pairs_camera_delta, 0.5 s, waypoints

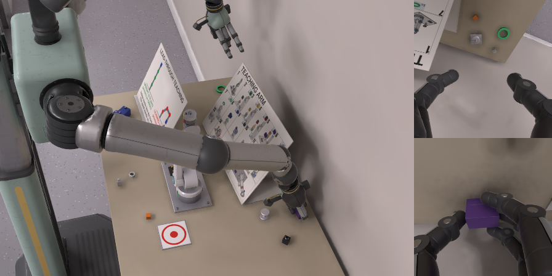R 306 236 1761, 32 57 76, -33 -68 65, 37, tips 0 -29 145, 23 7 147, 0 26 146, -23 11 147. L 51 -353 1930, 16 62 77, -52 -61 60, 59, tips 0 39 145, 23 -98 133, 0 -37 146, -23 -103 129. Base. Camera 1432, 3 -71 -71

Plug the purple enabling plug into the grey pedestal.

R: position x=-1 y=+0 z=+1 rotation rx=-0.2 ry=+0.4 rz=+0.0 grip=-19 thumb thumb_x=+0 thumb_y=+20 thumb_z=-6 index index_x=+0 index_y=-11 index_z=-4 middle middle_x=+0 middle_y=-10 middle_z=-2 ring ring_x=+0 ring_y=-12 ring_z=-4 | L: position x=+1 y=+0 z=+0 grip=+1 thumb thumb_x=+0 thumb_y=+0 thumb_z=+0 index index_x=+0 index_y=-4 index_z=-4 middle middle_x=+0 middle_y=+0 middle_z=+0 ring ring_x=+0 ring_y=+1 ring_z=+1 | base forward=+0 left=+0 turn_left=+0.0
